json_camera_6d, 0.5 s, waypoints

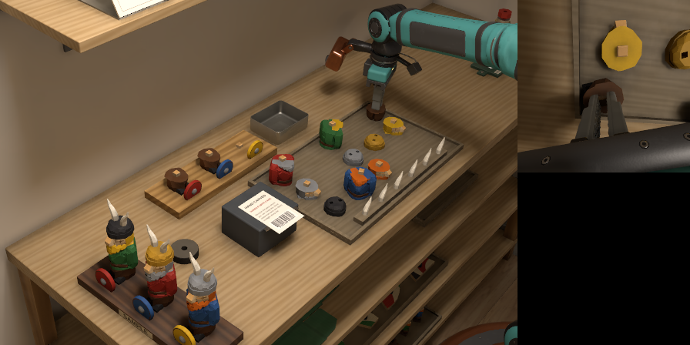R 305 -179 1871, -3 79 62, -41 55 -73, 11. Base. Camera 1043, 3 -79 -61
{"arm": {"position": [0.305, -0.179, 1.871], "rotation": [0.913, 0.274, -0.304, -0.408, 0.552, -0.728], "gripper": 0.011}, "base": [0.000, 0.000, 0.000]}

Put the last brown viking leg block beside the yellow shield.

{"arm": {"position": [0.203, -0.207, 1.788], "rotation": [0.601, 0.506, -0.619, -0.799, 0.343, -0.494], "gripper": 0.000}, "base": [0.000, 0.000, 0.000]}
